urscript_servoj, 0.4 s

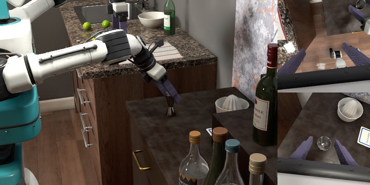R joints 99 -3 -113 72 -107 55 -109, 611 91 80, 54 15 -83, 26 -96 0, 75. L joints 107 52 -87 94 -78 106 -135, 467 284 237, 0 0 -100, 0 -100 0, 128. Torso joints 362. Camera 171 -1310 745, 20 89 -41, 97 -24 -4
servoj([1.7263, -0.0458, -1.9728, 1.2550, -1.8701, 0.9578, -1.9111]) # right
rq_move(106) # right
servoj([1.8709, 0.9008, -1.5125, 1.6416, -1.3578, 1.8471, -2.3641]) # left
rq_move(0) # left
set_torso([0.362])

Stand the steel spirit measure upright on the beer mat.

servoj([1.7265, -0.0454, -1.9730, 1.2558, -1.8710, 0.9577, -1.9104]) # right
rq_move(186) # right
